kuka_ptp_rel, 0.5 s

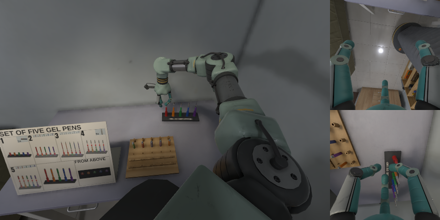R joints 97 58 -113 71 125 -89 115, 533 -487 160, 0 0 -100, 22 -97 0, 21, tips 0 -19 147, 16 10 147, -16 9 147. L joints 110 58 -82 126 -114 130 -66, 359 268 370, 0 1 -100, 0 -100 -1, 142, tips 0 82 147, 71 -41 147, -71 -41 147. Torso joints 377. Base. Head -45 42. Camera 85 -60 669, 52 -52 -67, -71 -71 0

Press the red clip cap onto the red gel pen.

R: PTP_REL {A1 -3.90, A2 0.97, A3 5.64, A4 12.26, A5 -5.18, A6 -0.82, A7 -41.58}
R: GRIP(21.8)
